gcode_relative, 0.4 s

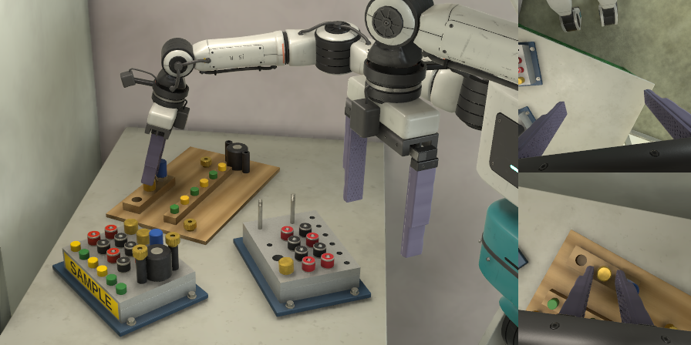R 519 -666 64, 22 -12 -97, -48 -88 0, 36. L 437 57 344, 0 0 -100, 0 100 0, 128. Base. Camera 946 826 894, -36 -80 -47, -91 40 1

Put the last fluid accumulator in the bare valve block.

T1 G91 G1 X0.0 Y-0.6 Z-15.5 A-0.1 B-0.4 C0.0 S35.9
